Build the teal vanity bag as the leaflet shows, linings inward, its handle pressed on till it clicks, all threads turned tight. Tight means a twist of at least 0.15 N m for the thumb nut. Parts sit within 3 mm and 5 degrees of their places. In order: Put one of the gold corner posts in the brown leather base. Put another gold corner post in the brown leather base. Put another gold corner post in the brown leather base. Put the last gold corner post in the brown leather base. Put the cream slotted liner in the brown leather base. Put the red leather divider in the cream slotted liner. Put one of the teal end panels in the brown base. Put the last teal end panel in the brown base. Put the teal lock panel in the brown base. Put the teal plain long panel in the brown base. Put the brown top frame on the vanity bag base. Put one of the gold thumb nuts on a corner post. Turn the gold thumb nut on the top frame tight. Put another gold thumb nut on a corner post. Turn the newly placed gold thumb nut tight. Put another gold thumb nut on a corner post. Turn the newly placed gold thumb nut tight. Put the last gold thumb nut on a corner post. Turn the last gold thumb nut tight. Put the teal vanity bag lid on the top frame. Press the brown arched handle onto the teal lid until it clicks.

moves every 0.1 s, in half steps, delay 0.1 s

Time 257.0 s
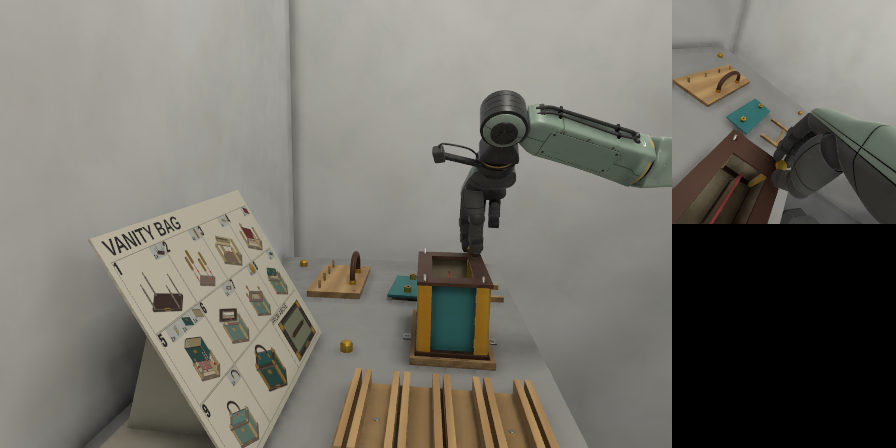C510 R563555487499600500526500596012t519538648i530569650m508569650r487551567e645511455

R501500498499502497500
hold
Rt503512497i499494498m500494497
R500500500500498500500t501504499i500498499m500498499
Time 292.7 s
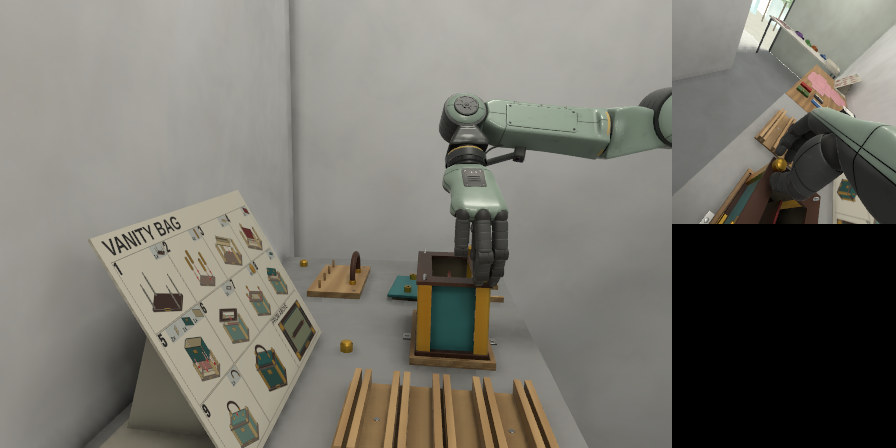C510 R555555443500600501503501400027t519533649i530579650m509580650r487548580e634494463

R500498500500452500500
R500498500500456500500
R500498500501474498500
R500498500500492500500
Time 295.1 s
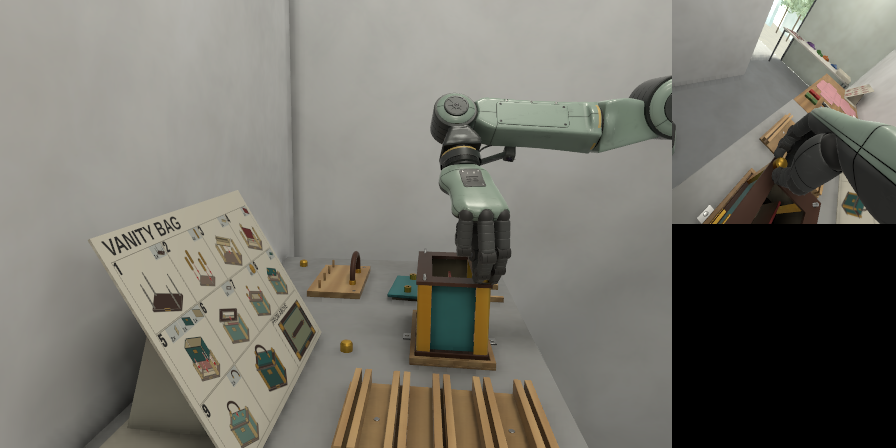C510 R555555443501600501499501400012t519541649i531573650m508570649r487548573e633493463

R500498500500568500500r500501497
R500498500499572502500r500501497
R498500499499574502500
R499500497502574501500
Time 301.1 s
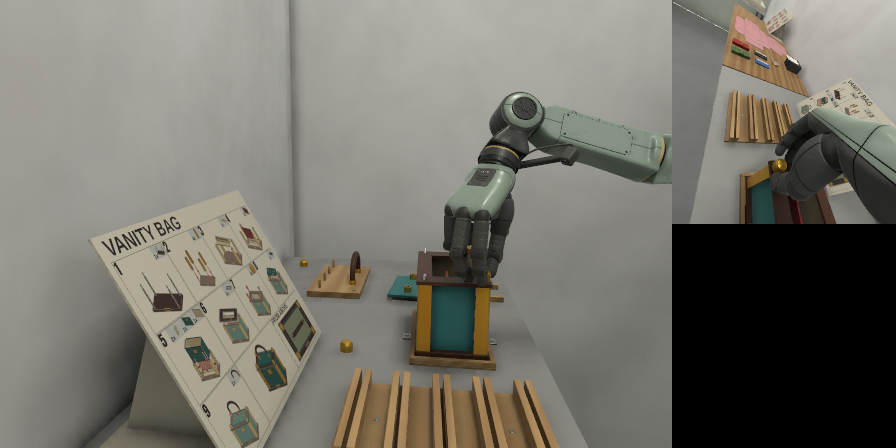C510 R555555443500600501440501420027t519533649i531579650m508580650r487548579e654510460

R500500500498426499500
R499498502499426497500
R499498502501430498500
R500500500501440498500
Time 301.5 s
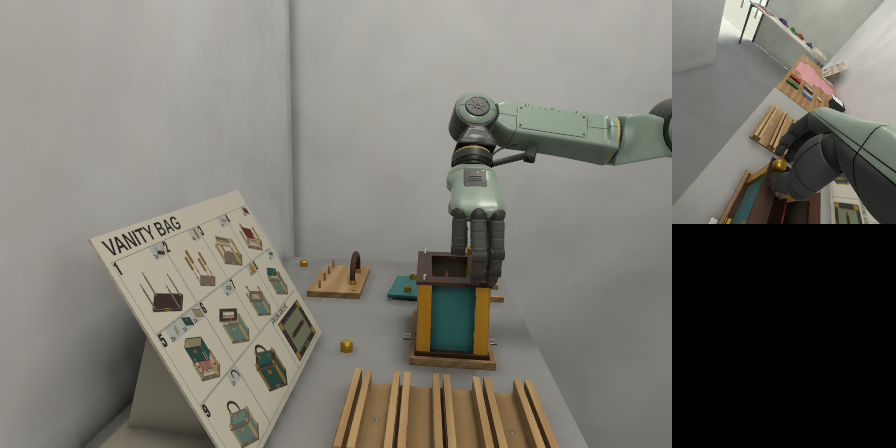C510 R555555443500600500485500401027t520533649i531579650m508580650r487548579e641501463

R501500498501450498500
R500498500501454498500
R500498500500456500500
R500498500500470500500
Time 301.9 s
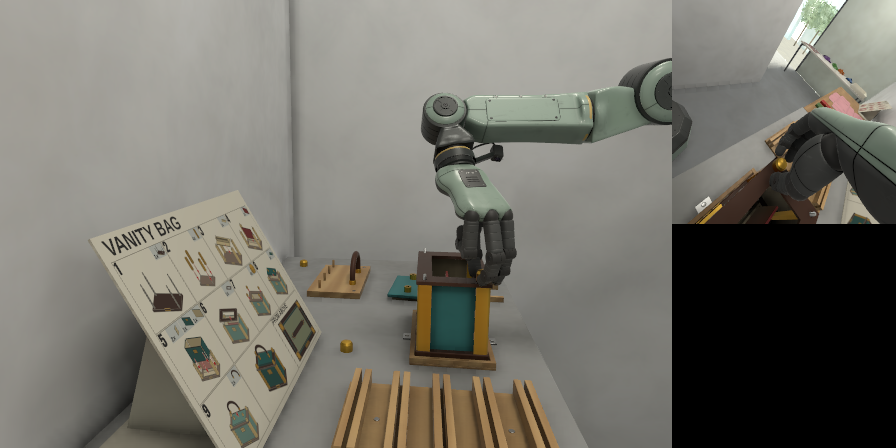C510 R555555443500600501528501404027t520533649i531579650m508580650r487548579e626484462

hold
hold
R502500501
hold
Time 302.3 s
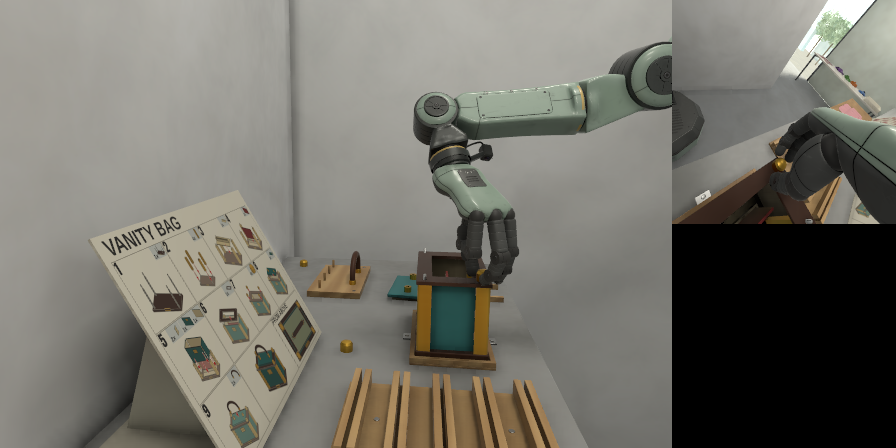C510 R555555443500600501533501406027t520533649i531579650m508580650r487548579e624482462

hold
Rt500504500i500498500m500497500
Rt500505500i500496500m500496500
Rt500505500m500495500
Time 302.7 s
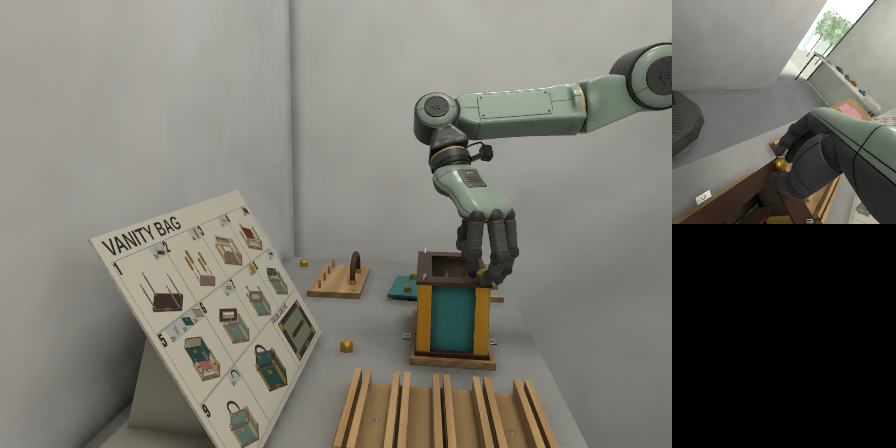C510 R555555443500600501533501406022t520536649i531577650m508577650r487548579e624482462

Rt500505500i500496500m500495500
Rt500505500i500496500m500495500
Rt500500499i500496500m500495500
Rt500499499i499500500m500495500
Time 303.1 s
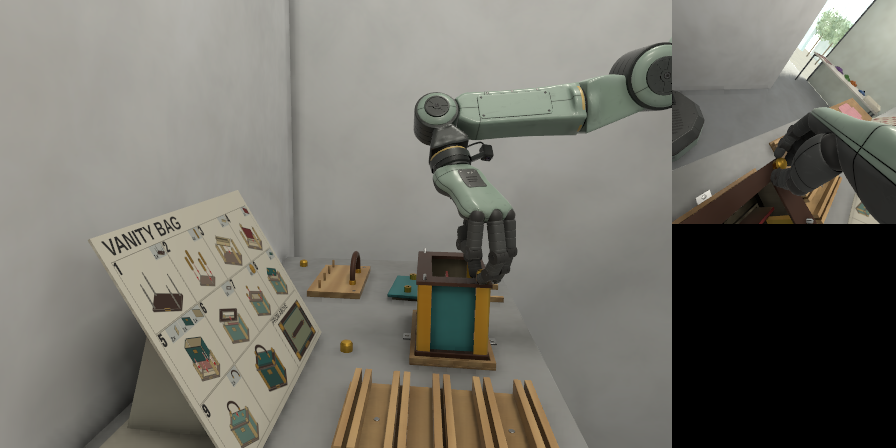C510 R555555443500600501533501406015t520539649i531573650m508572650r487548579e624482462

Rt500507498i499498499m500499499
Rt501514497i499496499m500497498r500501497
Rt501515497i499495499r500500496
R500498500500510500500m499496498
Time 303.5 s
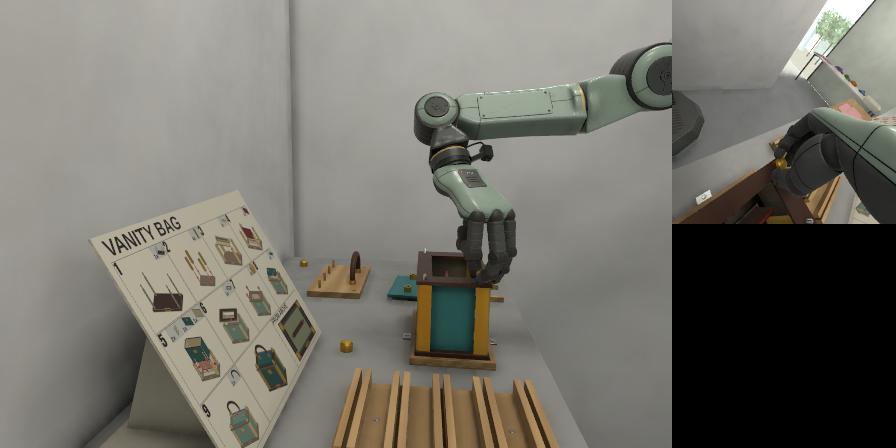C510 R555555443500600501533501406013t520540649i531573650m508571650r487549578e624482462

R501498498500528500500t501513496i499494498m499495498r500500497
R501498498500542500500t501513496i499493498r500500497
R501500498500546500500r500500497
R501500498500552500500r500501497
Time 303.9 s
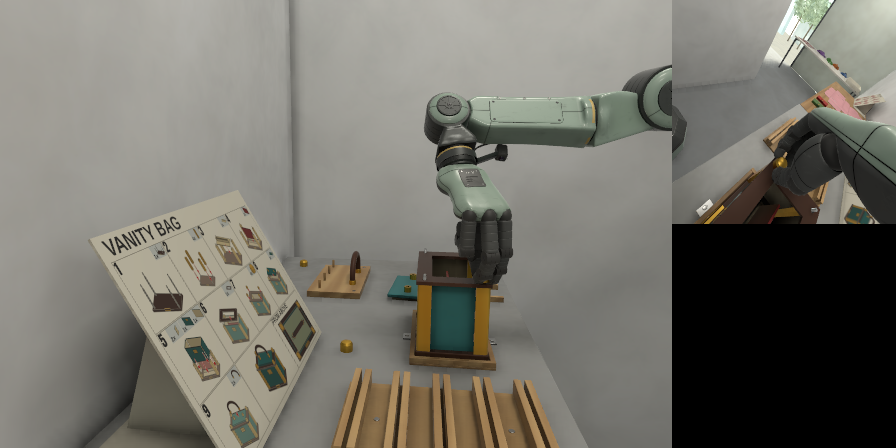C510 R555555443501600501510501400012t519541649i531573650m508571650r487549574e630490463

R499500497499562502500t502515495i499493497m500494497r500501497
R498500499499568502500t502516495i498492497r500501497
R500498500500572500500r500501497
R498498499500574500500
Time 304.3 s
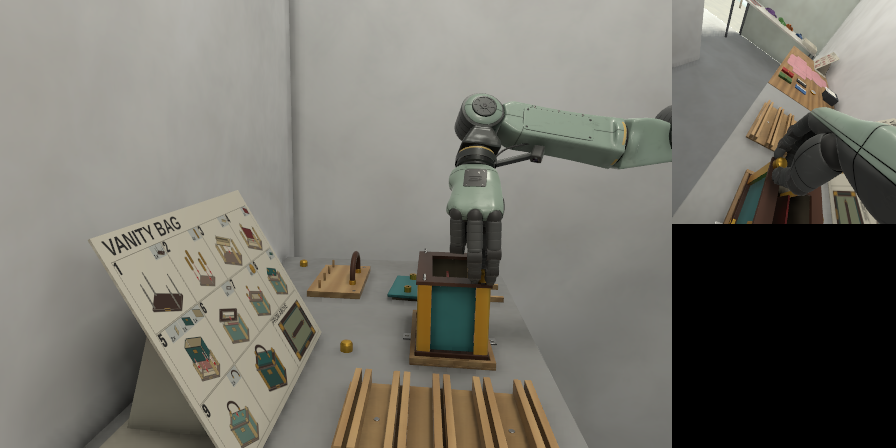C510 R555555443501600500462501407011t519541649i531572650m508570649r487550570e644503462

R498500499499574502500
R498500499501572503500r500502499
R498500499502570501500
R498500499502570501500
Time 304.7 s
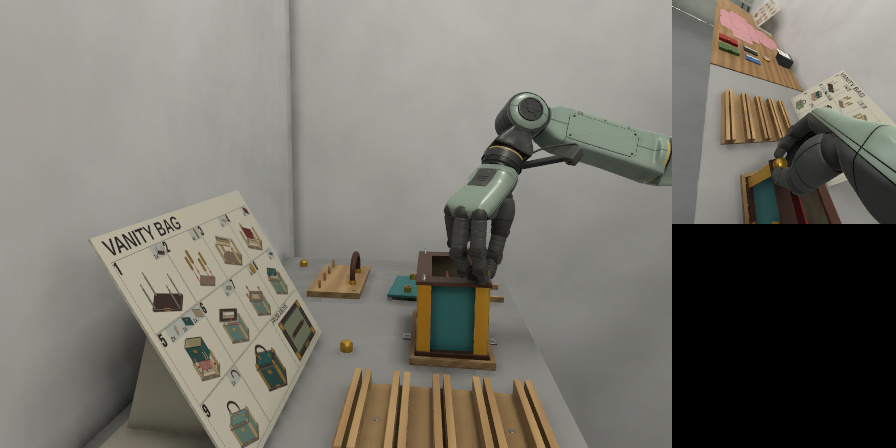C510 R555555443501600500419501442011t519541649i531572650m508570649r487551568e659514459

R498500499502566501500
R498500499502564501500
R498500499502564501500
R497500501502562501500
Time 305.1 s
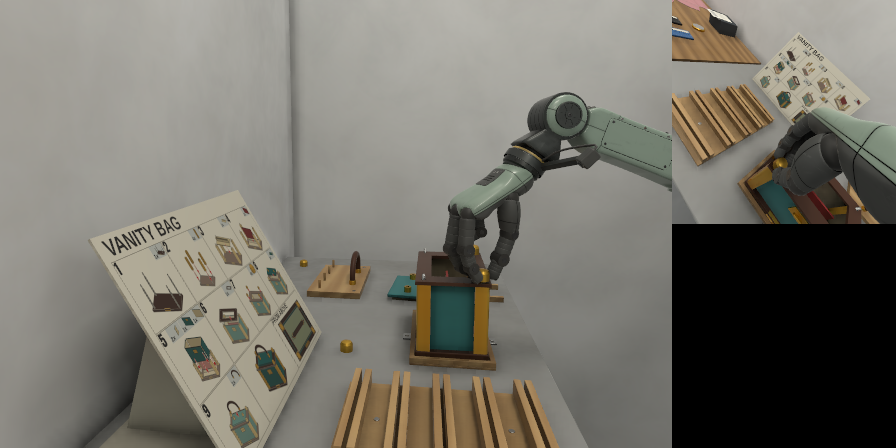C510 R555555443501600499401501489011t519541648i531572649m508570649r487552567e667518454

R497500501500562500500
R497500501501564498500
R497500501503566499500
R497500501503568499500
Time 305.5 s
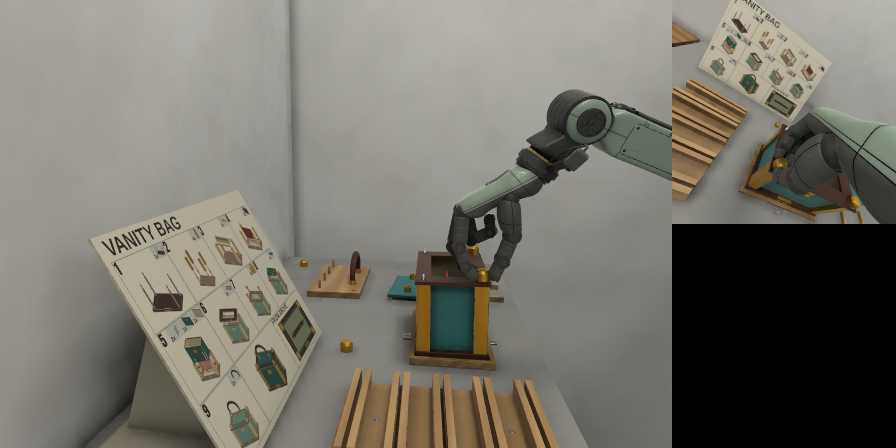C510 R555555443500600498407501537011t519541648i531572649m508570649r487552567e668518449

R499502502503570499500
R497500501503574499500
R499500502502578496500
R496500503502578496500
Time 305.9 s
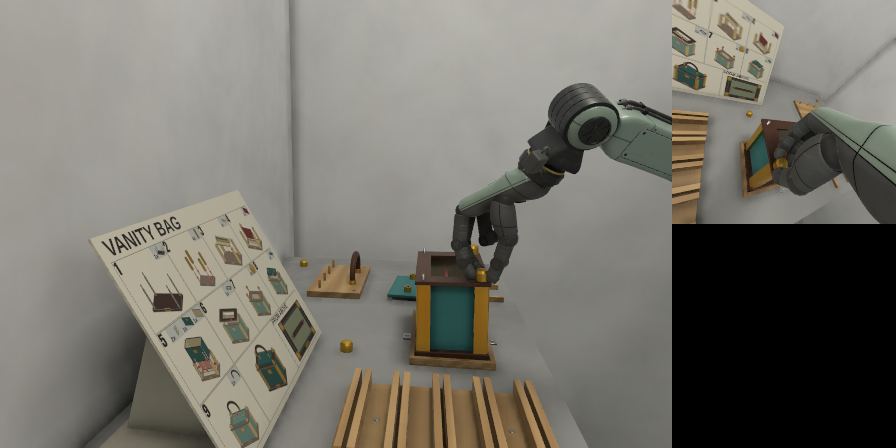C510 R555555443499600498447501585011t519541649i530572649m508570649r487552567e658512441

R496500503502578496500
R499500502501576498500
R498500504501572498500
R498500504502568496500t504516495i499493498
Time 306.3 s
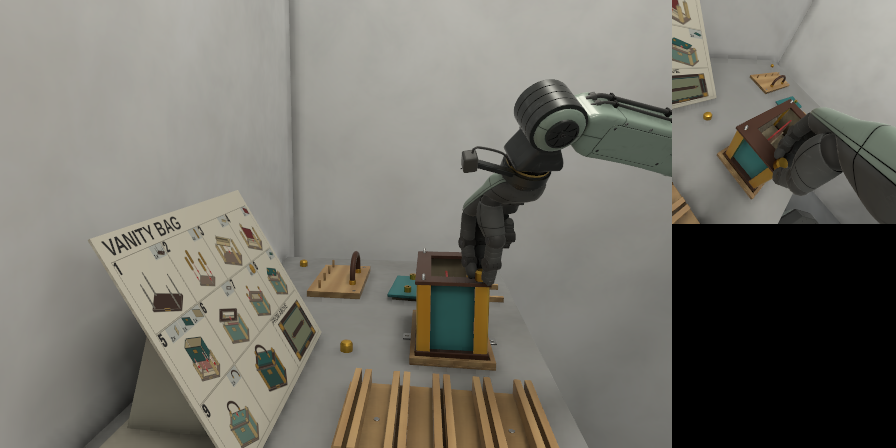C510 R555555443498600499501501600011t518541648i530572649m508570649r487552567e643501436

R500498504502558496500
R500498504501550498500
R500500504499546497500
R500498504499544497500
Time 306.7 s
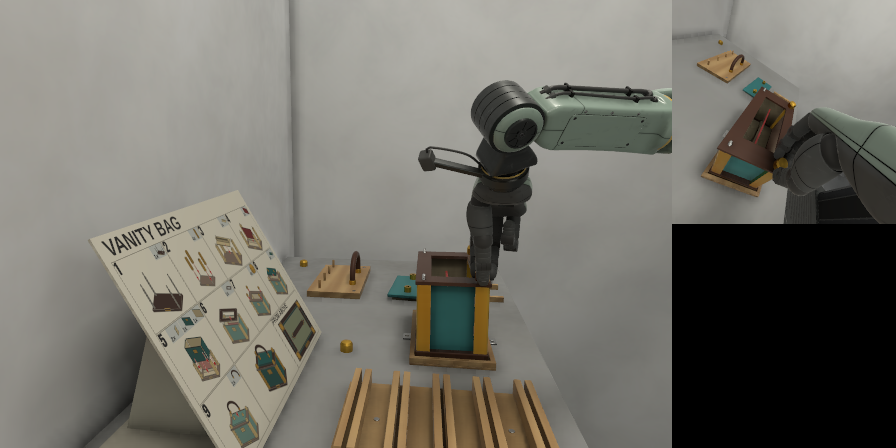C510 R555555442498600500541501591011t518541649i531571649m508570649r487552567e630487434

R500498504499530497500
hold
hold
hold
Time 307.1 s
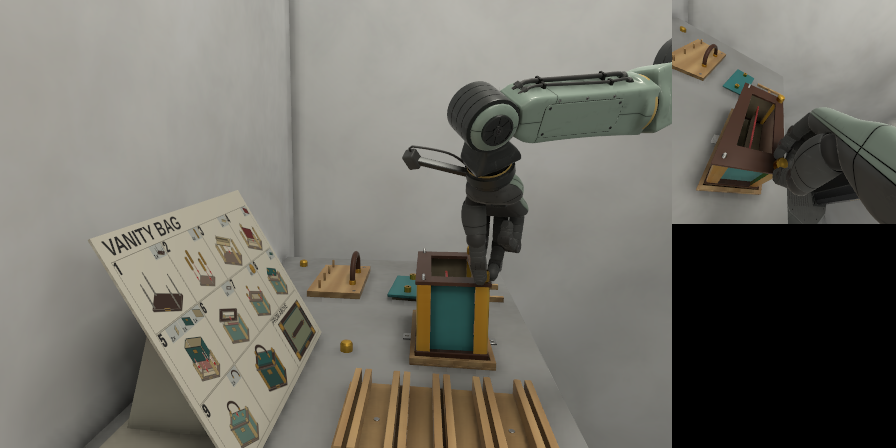C510 R555555443498600500553501585011t518541649i531572649m508571649r487552567e626481434

R500498504499498497500t504514496i499494498m500495498
R500498504499496497500t502506498i499498499m500498499
R500498504501494498500t500499500i500501500m500501500
R503500504501492498500
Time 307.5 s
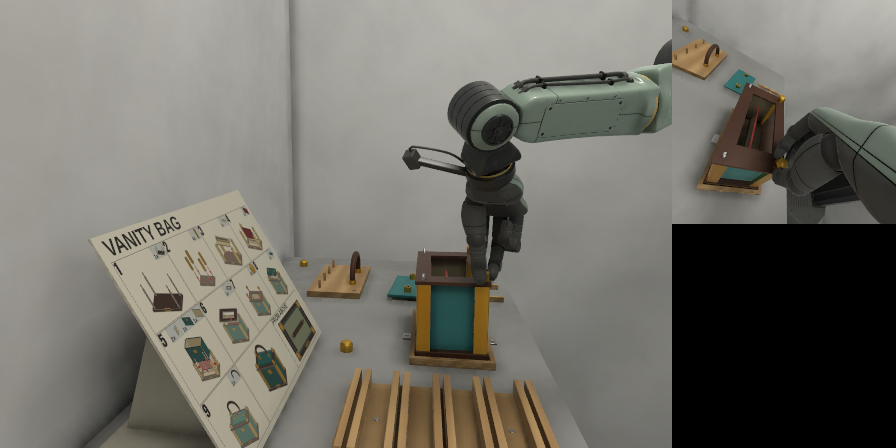C510 R555555443499600500551501586013t518539649i531572649m508571649r487552567e626482434

R501500503501488498500i500501500m500501500
R499498502500484500500t501500500i500501500m500501500
R499498502498470499500t500499499i500503500m500502499
R501500503500452500500t501495499i500506500m500506499r500499502
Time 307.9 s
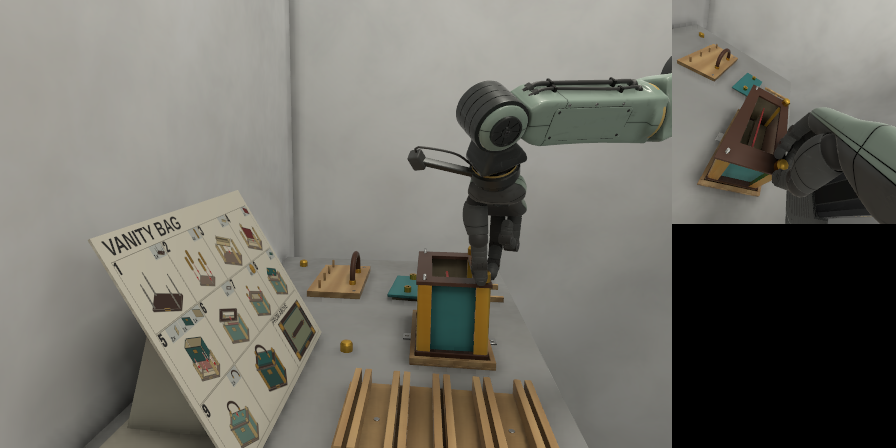C510 R555555443499600500541501591017t518538649i531573649m508573649r487552567e629485434

R502500501500446500500t501494499m500507500r500497507
R503500499500442500500m500505501r500497508
R503502499500434500500t501499501m500501501r500498508
R503504499502428501500r500499505
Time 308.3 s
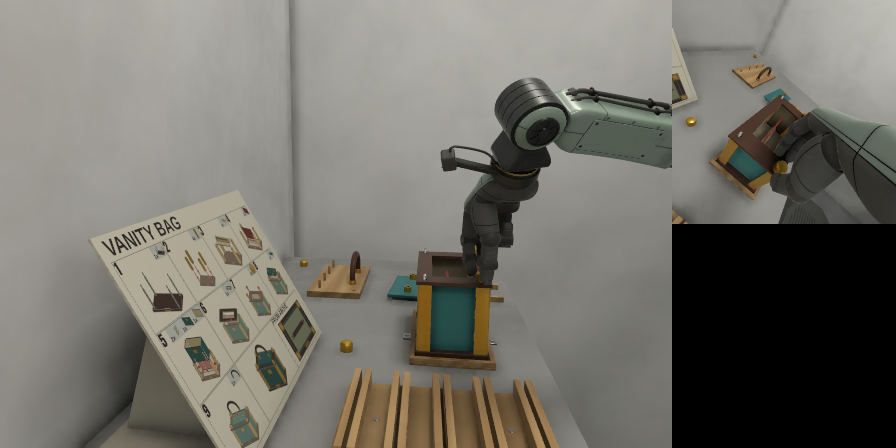C510 R555555443500600499492501600029t519532648i531579649m508580650r487549576e645502437

R500502500502424501500r500500504
R500500500500422500500t500501500r500500502
R502500501500424500500
R502502501499426502500
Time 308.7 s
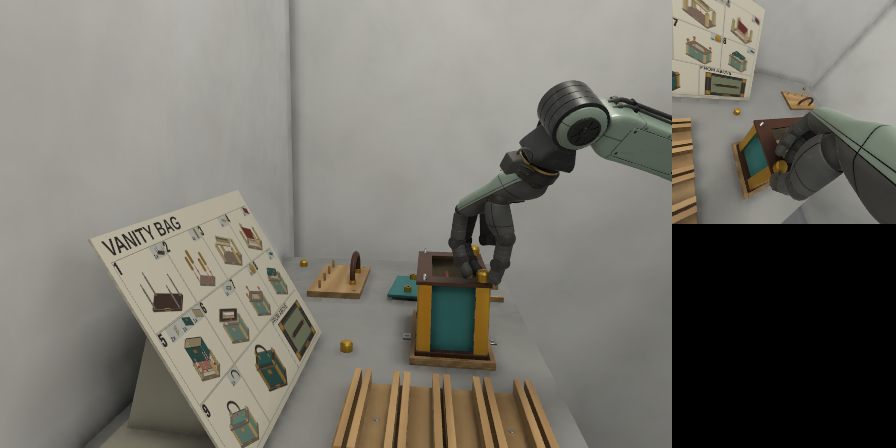C510 R555555443501600499443501582027t519533649i531579649m508579650r487549579e656511441

R499502502499428502500
R499502502499430502500
R498502499497434501500
R500502500498436499500
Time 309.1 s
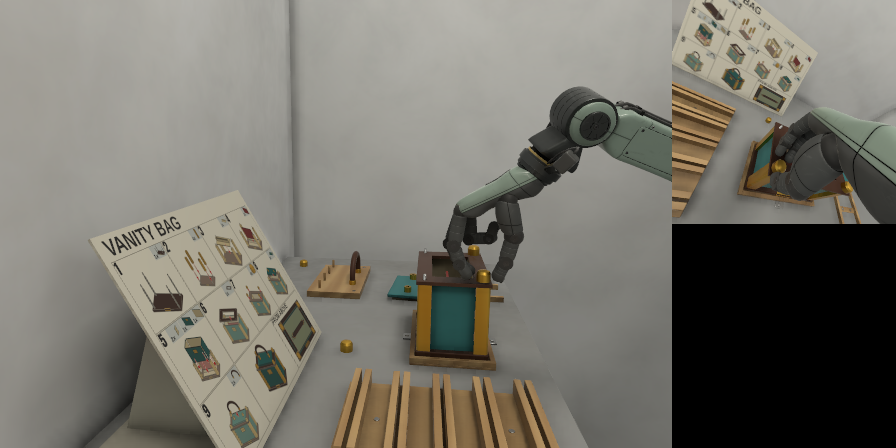C510 R555555443500600500406500535027t519533649i531579649m508579650r487549579e668518448

R500500500498436499500
R500502500498438499500
R500502500498438499500
R497500501498436499500
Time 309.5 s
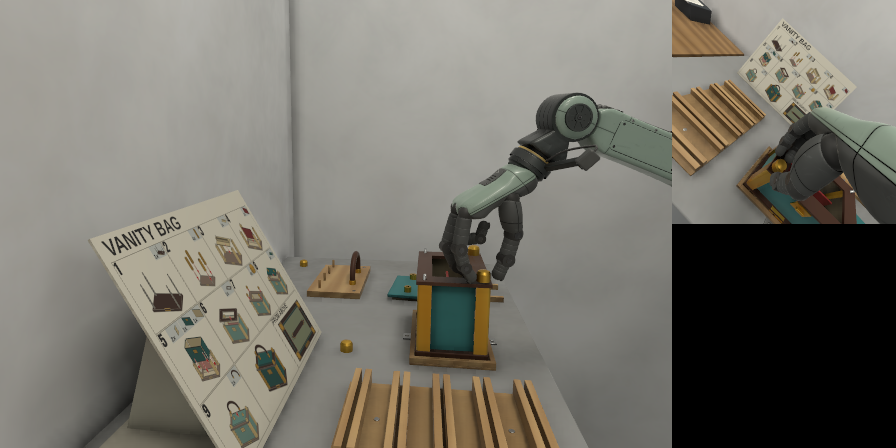C510 R555555443501600500401501487027t519533649i531579649m508579650r487549579e668518453

R497500501498434499500
R500500500498434499500
R500500500498434499500
R500500500498430499500
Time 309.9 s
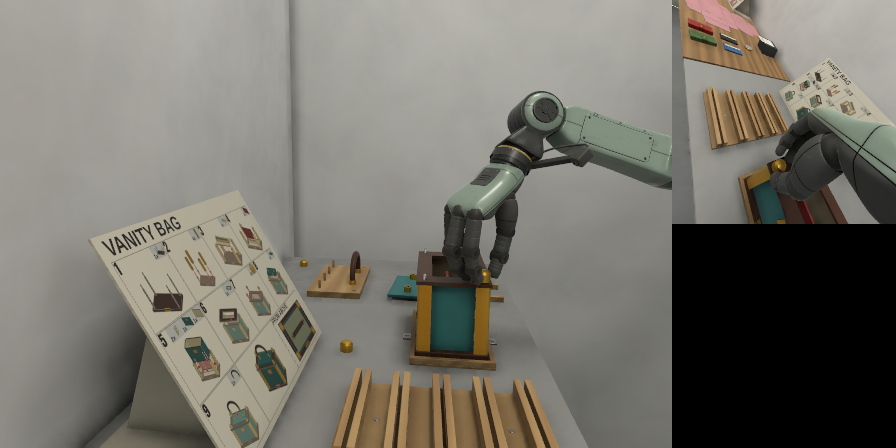C510 R555555443501600501420501440027t519533649i531579649m508579650r487549579e660514458

R500502500498426499500
R499500502499426497500
R499500502499426497500
R500500500499426497500
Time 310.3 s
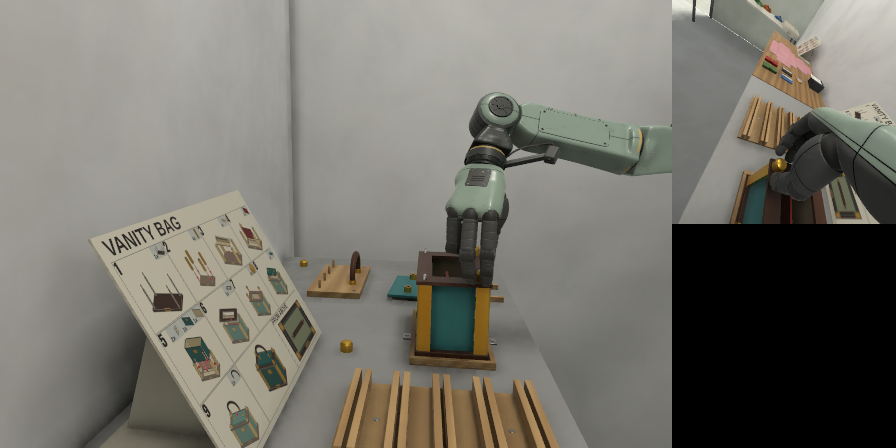C510 R555555443500600501458501409027t519533649i531579649m508579650r487549579e650508461

R500498500499432497500
R500498500498442499500
R500498500500450500500
R500498500501452498500
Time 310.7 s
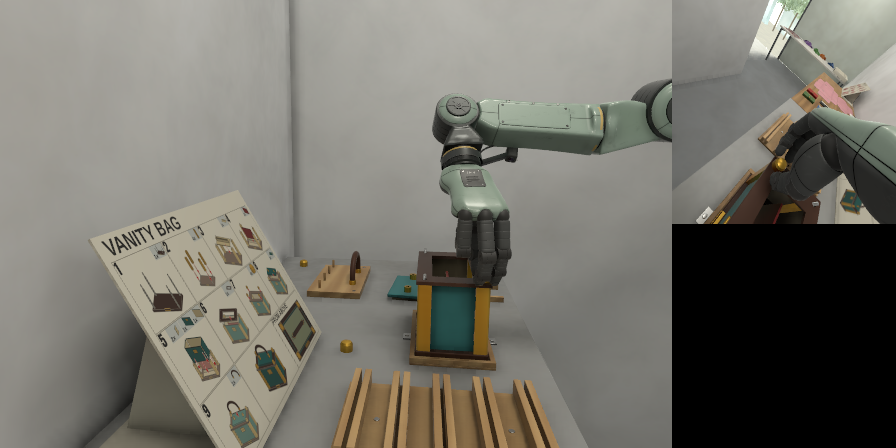C510 R555555443500600500511500401026t520533649i531579649m508579650r487549579e631491463

R500498500501454498500
R501498498500472500500
hold
hold
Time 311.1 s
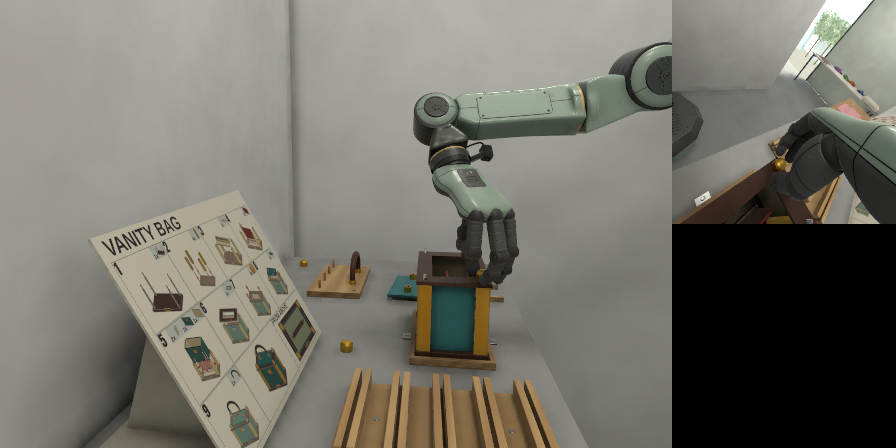C510 R555555443500600500533500405026t520533649i531579649m508579650r487549579e624482462

R501500503500500500500
hold
hold
Rt500501500m500499500
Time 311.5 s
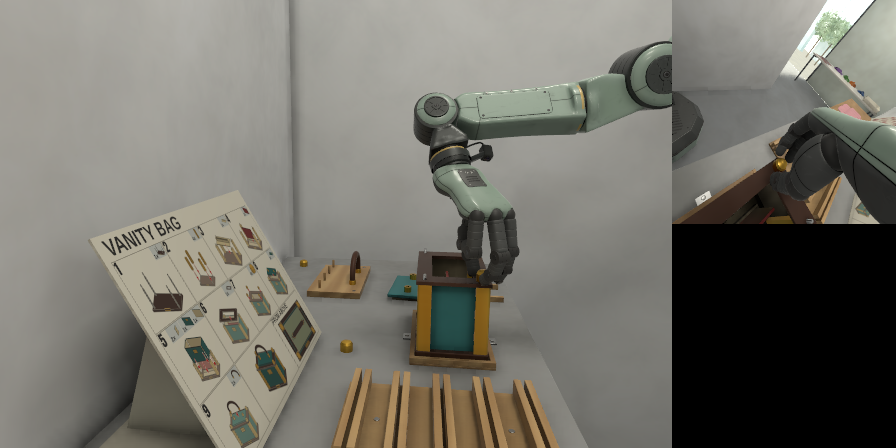C510 R555555443500600500533500405026t520533649i531579649m508579650r487549579e624482462

Rt500505500i500497500m500496500
Rm500495500
Rt500505500i500497501m500495500
Rt500504500i500497500m500495500
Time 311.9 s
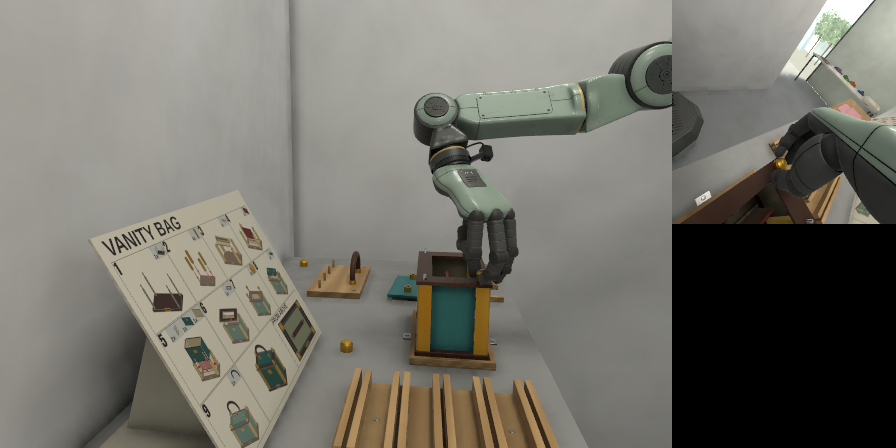C510 R555555443500600500533500405019t520538649i531576649m508575650r487549579e624482462

Rt500502500i500496500m500495500
Rt500499500i500495500m500495500
Rt500501500i500501500m501500500
Rt500508498i499499499m500498499r500500499
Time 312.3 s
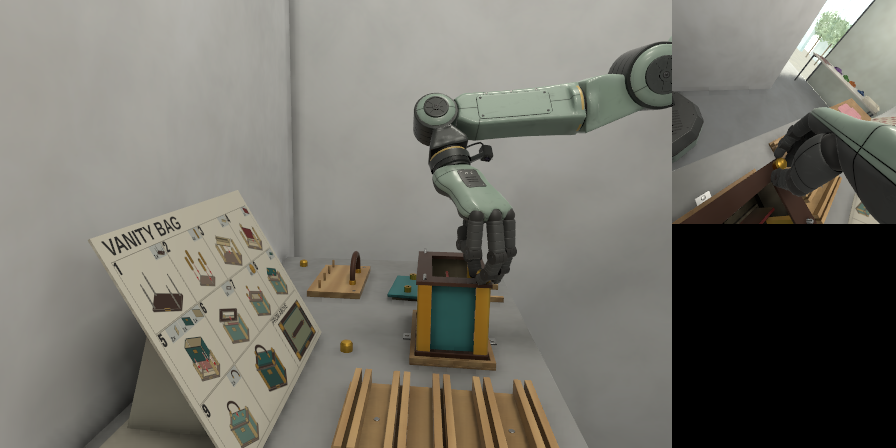C510 R555555443500600500533500405015t520538649i531573650m508571650r487549579e624482462

Rt501515495i499496498m500496497r500500496
R500500500500502500500t502518494i499493497m499493496
R501498498500518500500i499493498r500500496
R501498498500536500500i499493498r500500497
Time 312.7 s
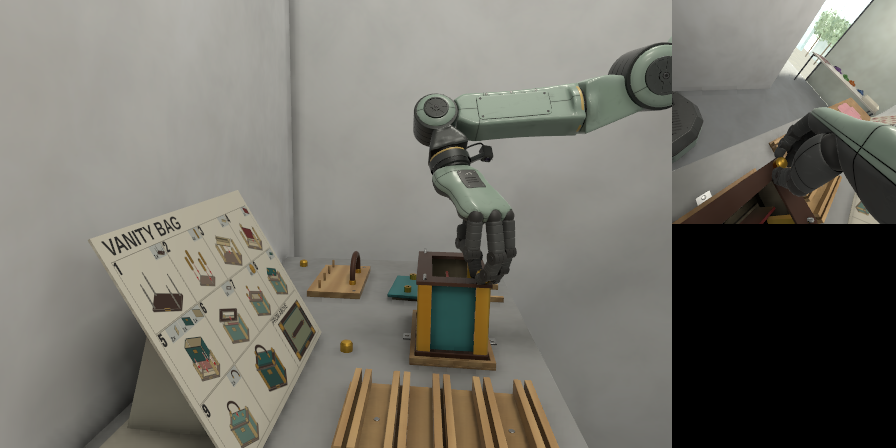C510 R555555443501600501530500405012t520541648i531573649m508571649r487549576e624482462

R501496498500546500500r500500497
R501498498500548500500r500501497
R500498500500556500500r500501497
R500498500501566503500
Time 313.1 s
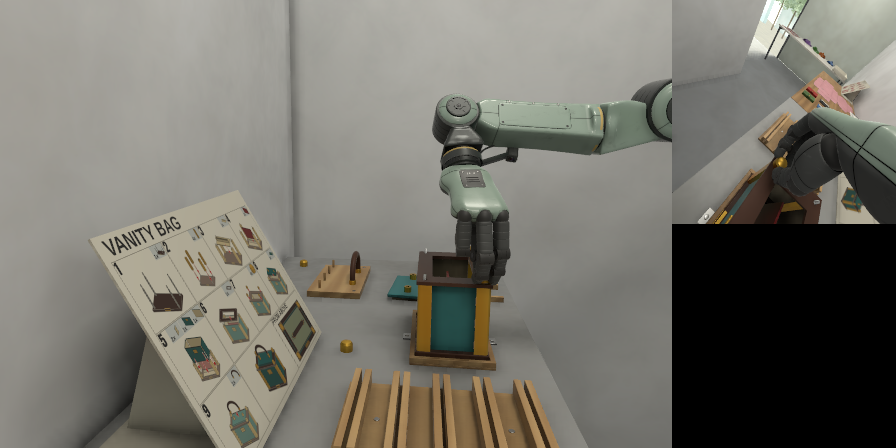C510 R555555443502600501495501400011t520541648i531573649m507570649r487549572e634494463

R500498500501570503500m500494498r500501497
R500498500500572500500
R498498499500574500500
R498498499499574502500t501515496r500501498
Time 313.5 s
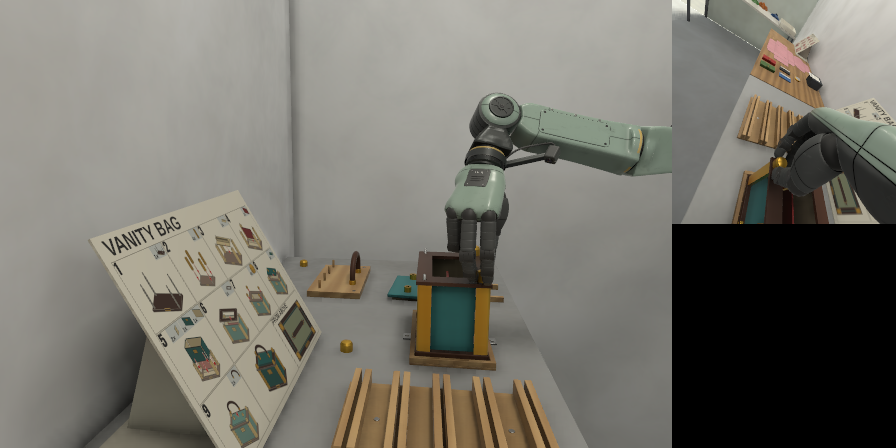C510 R555555443502600500443501418011t520541648i531573649m507570649r487550569e650508461

R499498497499572502500
R499500497502570501500
R498500499502566501500
R498500499502564501500
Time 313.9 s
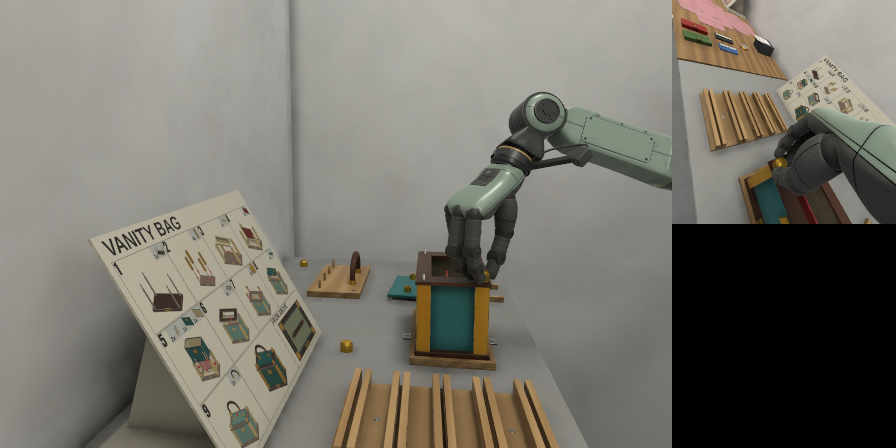C510 R555555443501600499409501459011t520541649i531573649m507570649r487551567e663516457

R498500499501564498500
R498500499501564498500
R498500499502562501500
R498502499502562501500
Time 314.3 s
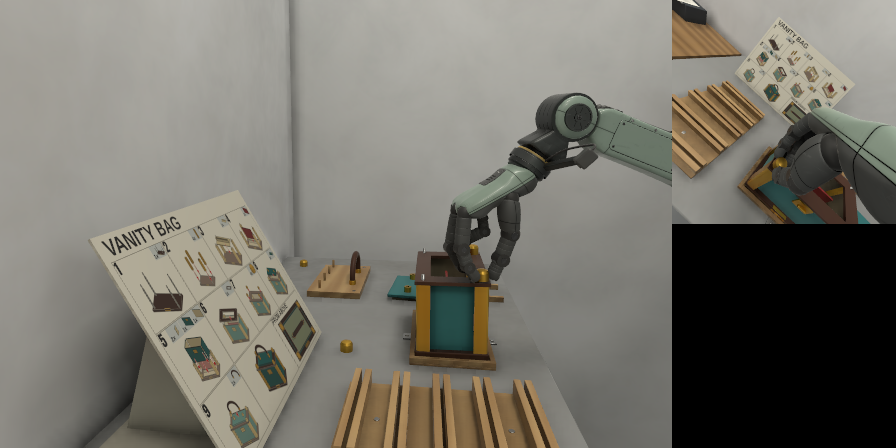C510 R555555443500600498401501513011t520541649i531573649m507570649r487551567e669518451

R498502499503566499500
R497500501503568499500
R497502501501568498500
R497502501501572498500
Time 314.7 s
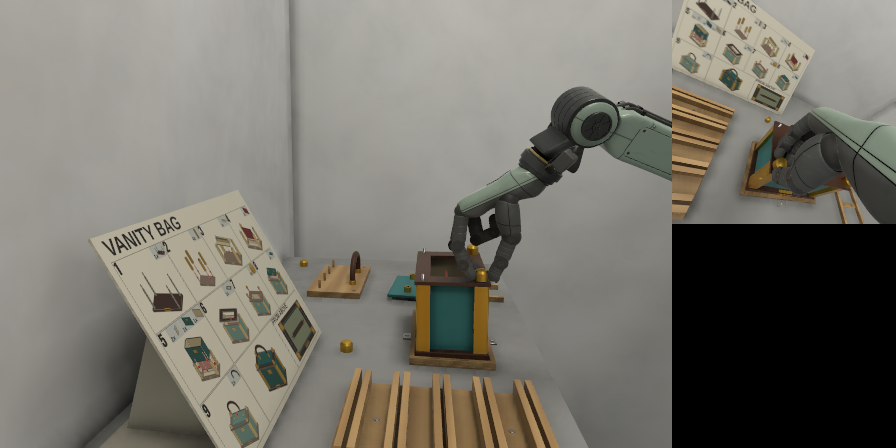C510 R555555443499600498416500555011t520541649i531573649m507570649r487551567e667517447

R499502502502576496500
R499500502502578496500
R496500503504578497500
R496500503504578497500
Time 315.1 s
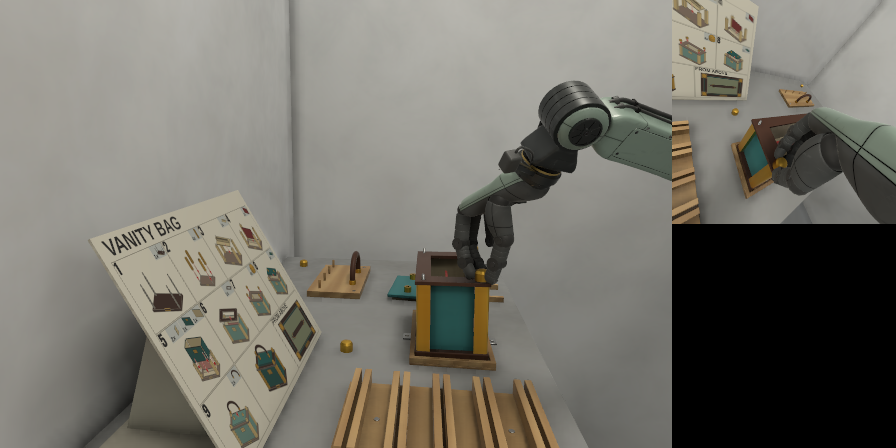C510 R555555443499600498460501592011t519541649i531572649m507569649r487551567e656511440

R499500502501574498500
R498500504499570497500
R500500504499562497500
R500500504502552496500t503516494m500495498
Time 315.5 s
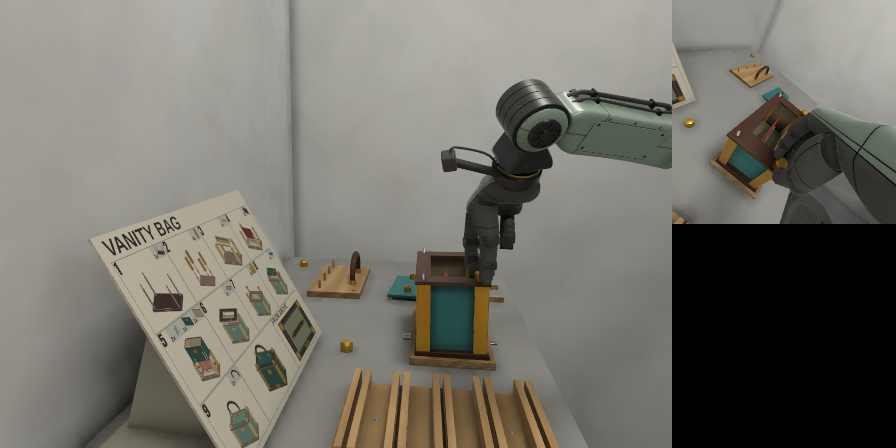C510 R555555443498600499519501598011t518541649i531572649m507569649r487551567e638496435

R499500502502546496500
R498498504499546497500
R500498504499540497500
R500498504499522497500
